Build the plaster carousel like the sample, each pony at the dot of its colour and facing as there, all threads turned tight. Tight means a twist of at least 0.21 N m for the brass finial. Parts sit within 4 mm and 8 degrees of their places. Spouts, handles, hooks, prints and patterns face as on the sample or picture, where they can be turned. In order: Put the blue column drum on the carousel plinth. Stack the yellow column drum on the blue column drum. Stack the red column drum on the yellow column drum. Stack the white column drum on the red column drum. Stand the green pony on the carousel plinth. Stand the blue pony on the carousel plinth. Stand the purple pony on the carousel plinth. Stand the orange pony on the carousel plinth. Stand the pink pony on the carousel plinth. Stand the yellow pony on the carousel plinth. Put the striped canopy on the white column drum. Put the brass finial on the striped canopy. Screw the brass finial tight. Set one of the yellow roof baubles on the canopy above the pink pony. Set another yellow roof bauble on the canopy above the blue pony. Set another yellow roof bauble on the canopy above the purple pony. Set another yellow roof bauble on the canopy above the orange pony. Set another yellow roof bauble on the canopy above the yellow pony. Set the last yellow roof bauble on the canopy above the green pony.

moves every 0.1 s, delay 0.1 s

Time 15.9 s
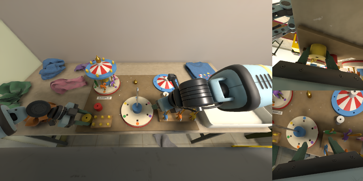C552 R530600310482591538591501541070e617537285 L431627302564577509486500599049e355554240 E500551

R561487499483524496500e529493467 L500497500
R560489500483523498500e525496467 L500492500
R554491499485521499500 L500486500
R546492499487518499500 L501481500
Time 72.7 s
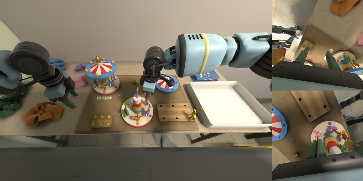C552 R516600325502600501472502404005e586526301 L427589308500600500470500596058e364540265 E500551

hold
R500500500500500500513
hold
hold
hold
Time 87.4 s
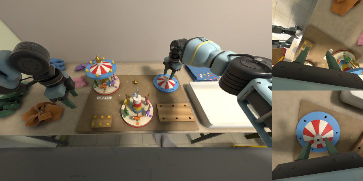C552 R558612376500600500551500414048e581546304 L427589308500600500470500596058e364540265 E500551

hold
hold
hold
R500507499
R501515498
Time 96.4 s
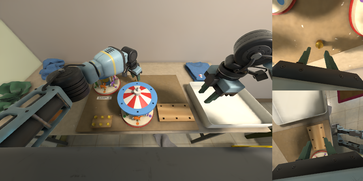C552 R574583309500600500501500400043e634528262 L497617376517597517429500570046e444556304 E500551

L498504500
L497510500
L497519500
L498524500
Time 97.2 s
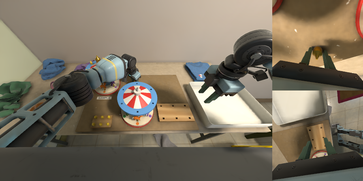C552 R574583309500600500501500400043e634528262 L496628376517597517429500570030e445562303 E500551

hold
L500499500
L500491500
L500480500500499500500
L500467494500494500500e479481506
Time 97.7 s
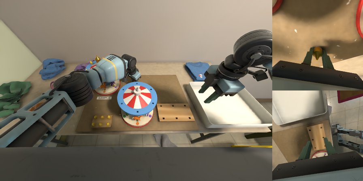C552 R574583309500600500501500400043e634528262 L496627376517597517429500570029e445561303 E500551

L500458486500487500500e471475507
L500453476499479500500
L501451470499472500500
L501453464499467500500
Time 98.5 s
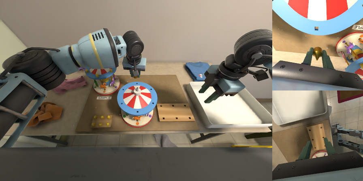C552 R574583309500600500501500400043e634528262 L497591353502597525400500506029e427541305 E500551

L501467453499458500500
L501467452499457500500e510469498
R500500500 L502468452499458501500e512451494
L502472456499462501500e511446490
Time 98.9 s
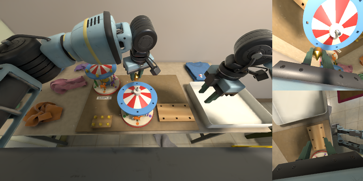C552 R574583309500600500501500400043e634528262 L497578336490597522411501454029e430532305 E500551

Re500499499 L502478462499467500500e509456489
L501488474499477500500e505471491
L501498485499487500500e504483494
L501501494499494500500
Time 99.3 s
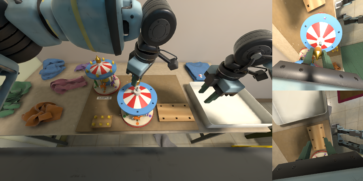C552 R574583309500600500501500400043e634528262 L498567318479597513448500414029e433514301 E500551

hold
hold
L500500499
hold
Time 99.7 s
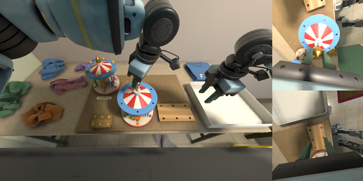C552 R574582309500600500501500400043e634528262 L498567316479597511453500412029e434512300 E500551

L500500500
L502503500501500500500
L504507499502500499500
L503509499
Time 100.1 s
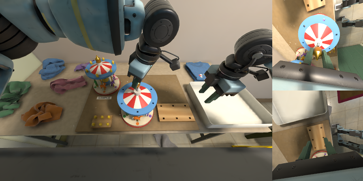C552 R574582309500600500501500400043e634528262 L498568316479597512453500412029e434512300 E500551

L501508500
L500508500
L500507499
L500505499
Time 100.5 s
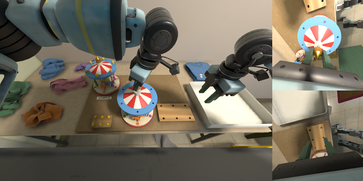C552 R574582309500600500501500400043e634528262 L499572316479597513453502412029e434514301 E500551

hold
hold
hold
L500503500
L500507500500500500517
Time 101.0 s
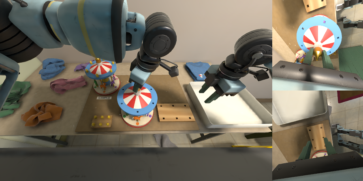C552 R574582309500600500501500400043e634528262 L499573316479597513453502412029e434514301 E500551

L500506500
hold
hold
hold
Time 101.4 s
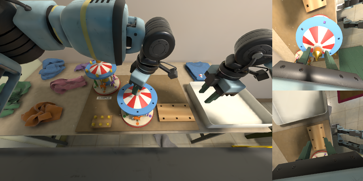C552 R574582309500600500501500400043e634528262 L499575316479597513453502412046e434515301 E500551

L500500500498500496500
L500500500495499492500
L500500500494499491500
L500501500494500491500
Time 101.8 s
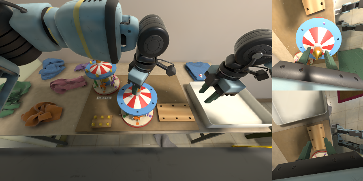C552 R574582309500600500501500400043e634528262 L499575316485598510454502411046e431517302 E500551

L500501500494500491500
L500501500495500491500
L500500500497500494500
hold
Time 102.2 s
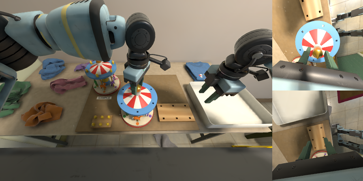C552 R574582309500600500501500400043e634528262 L499575316500600501454501411046e424521302 E500551

hold
hold
L500501500500500500491
L501502499500500500470
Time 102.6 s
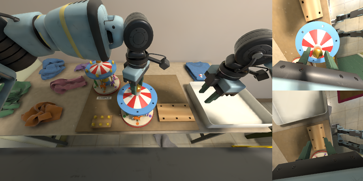C552 R574582309500600500501500400043e634528262 L499575316500600500454500411046e423522302 E500551

hold
hold
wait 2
L500501499
L500502499500503500500
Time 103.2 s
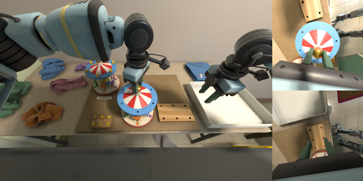C552 R574582309500600500501500400043e634528262 L499576316500600500454500411029e424522302 E500551

L500502499500516500500
L500502499500531500500e502503501
L500502499500544500500
L500502499500553500500
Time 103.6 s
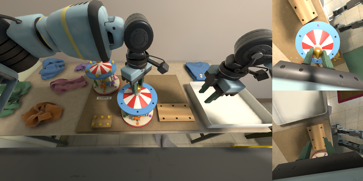C552 R574582309500600500501500400043e634528262 L499576316500600500435500424029e423523303 E500551

L500502499500557500500e501509502
L500502499500558499500
L500502499501558499500e499506501
L500502499501558499500
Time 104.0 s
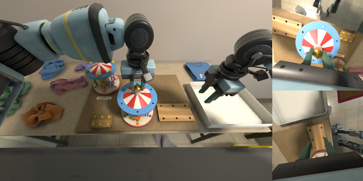C552 R574583309500600500501500400043e634528262 L499576316500600500400500505029e424526303 E500551

L500502499500558499500
L499502499500558499500
L499502499500558499500e500506501
L499502499500558500500
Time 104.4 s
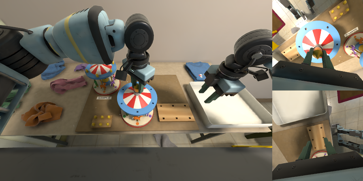C552 R574583309500600500501500400043e634528262 L499576316500600501430500572029e424529304 E500551

L499502499500558500500
L499502500500558500500e500507501
L499502500500558499500
L499502500500558499500e498504500
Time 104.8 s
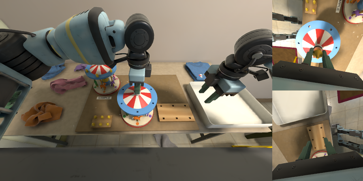C552 R574582309500600500501500400043e634528262 L499576316500600500508500600029e424531304 E500551

L499502500500558499500
L499502500501558500500
L499502501501558499500
L499502501501558499500e498504500
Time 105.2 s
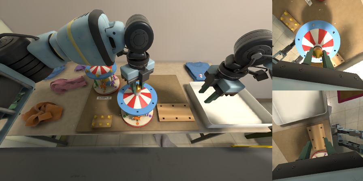C552 R574583309500600500501500400043e634528262 L499576316500600500586500550029e424534305 E500551

L499502501501558499500
L499502501501558499500
L500502501501558499500
L500502501500557499500e499503500
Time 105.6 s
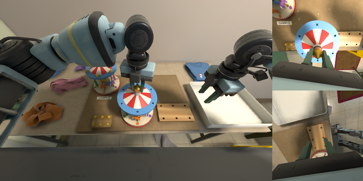C552 R574583309500600500501500400043e634528262 L499576316500600500595500468029e425536305 E500551

L500502501500550499500
L500502501500539499500
L500502501500523499500
hold
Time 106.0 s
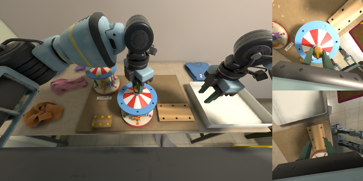C552 R574583309500600500501500400043e634528262 L499577316499600500555501417029e425537305 E500551

hold
hold
L500502500500500499513
hold
hold
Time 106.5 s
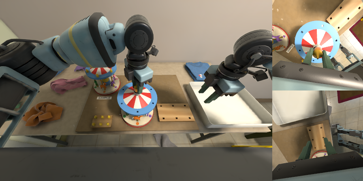C552 R574583309500600500501500400043e634528262 L499577316500600500552500415033e425537305 E500551

hold
L501500500500492500500
L500500500500477500500
L500500500499462500500
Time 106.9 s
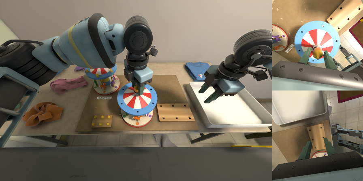C552 R574583309500600500501500400043e634528262 L499577316500600500556500417042e425537305 E500551

L500500500499451500500e499495500
L500500500500445501500
L500499500500443501500
L501499500499443500500e499494499
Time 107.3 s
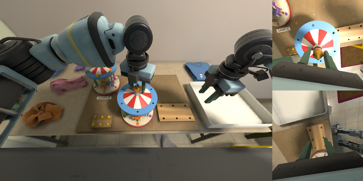C552 R574582309500600500501500400043e634528262 L499577316500600500596500471042e424536305 E500551

L500500500499443500500
L499500500500443501500
L500500500500443501500
L500499500499443500500e501495500
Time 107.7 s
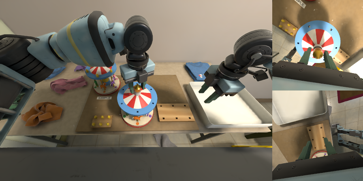C552 R574583309500600500501500400043e634528262 L499577316500600500590500543042e424534305 E500551

L500500500499442500500
L500500500499442501500
L500499500500443501500e500493499
L500500500500443501500
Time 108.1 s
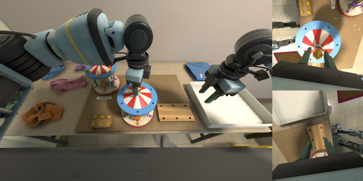C552 R574582309500600500501500400043e634528262 L499576315500600500516500599042e424532304 E500551

L500500500500443500500e500493499
L500501500499443500500
L500500500499443500500
L500499500500443500500e500493499
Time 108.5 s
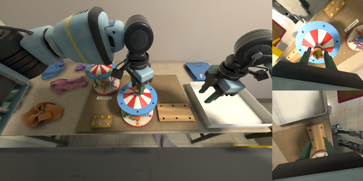C552 R574582309500600500501500400043e634528262 L499576316500600500445500583042e424530304 E500551

L500499500500443501500
L500500500499442500500e499490498
L500500500499442500500
L500500500500443500500
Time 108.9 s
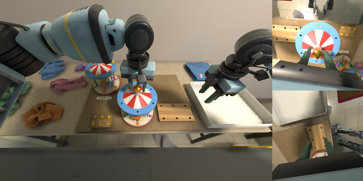C552 R574582309500600500501500400043e634528262 L499576316500600500400500502042e424526303 E500551

L500500500500443501500
L500499500500447501500e500491498
L500500500500455500500
L500500500500469500474
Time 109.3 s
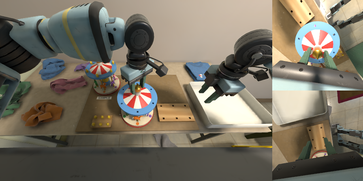C552 R574583309500600500501500400043e634528262 L499576316500600500431500428042e424523303 E500551

L499500500500486500500
L500500500
hold
L500500500500509500500
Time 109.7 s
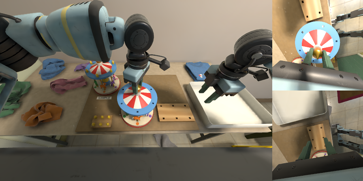C552 R574583309500600500501500400043e634528262 L499576316500600500454500411029e424522302 E500551

L500500500500523500500
L500500500500538500500e499505501
L500500500500549499500
L500500500500555499500e499506501
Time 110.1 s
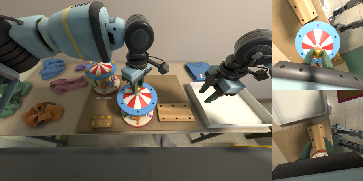C552 R574583309500600500501500400043e634528262 L499576316500600500428500430029e424523303 E500551

L500500500500557499500
L500500500500557499500
L500500500500557499500
L500500500500558499500e499506501
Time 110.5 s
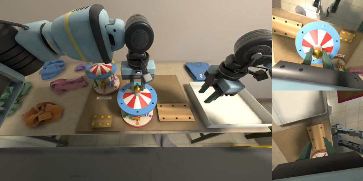C552 R574583309500600500501500400043e634528262 L499576316500600500400500495029e424527304 E500551

L500500500500558499500
L500500500500557498500
L500500500500557498500e497505500
L499500500500557499500
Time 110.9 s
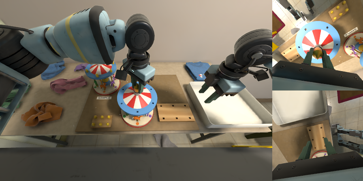C552 R574582309500600500501500400043e634528262 L499576316499600500439499579029e424530304 E500551

L499500500500557499500
L499500500500558499500
L499500500500558499500e500506501
L499500500500557499500
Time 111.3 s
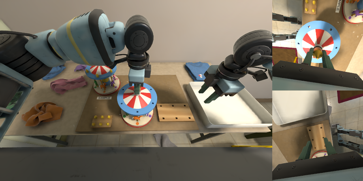C552 R574583309500600500501500400043e634528262 L499577316500600500520500598029e424533305 E500551

L499500500500557499500e499502500
L499500500500557499500
L499500500501557499500
L500500500501558499500
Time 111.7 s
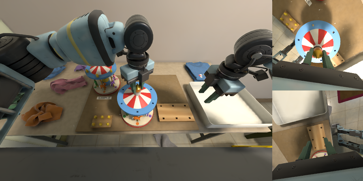C552 R574583309500600500501500400043e634528262 L499577316500600500581500558029e424534305 E500551

L500500500501558499500e499502500
L500500500501557499500
L500500500501557499500
L500500500500553499500
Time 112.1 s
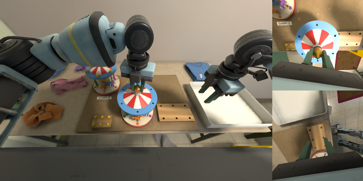C552 R574583309500600500501500400043e634528262 L499577316499600500597501477029e425536305 E500551

L500500500500545499500
L500500500500531499500
L500500500500514499500e497499500
L500500500500504499500
